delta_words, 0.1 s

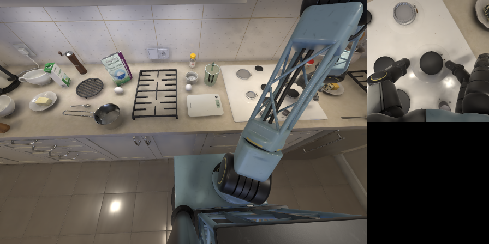R 713 642 610, 23 86 46, 88 3 -48, 88, tips 0 -57 176, 30 120 161, 0 55 178, -30 124 157. Base. Camera 713, 0 87 49, 100 0 0

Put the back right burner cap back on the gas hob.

R left 9 down 1 away 3 ccw 4t500500500i500504496m500501500r500500500 B500500500
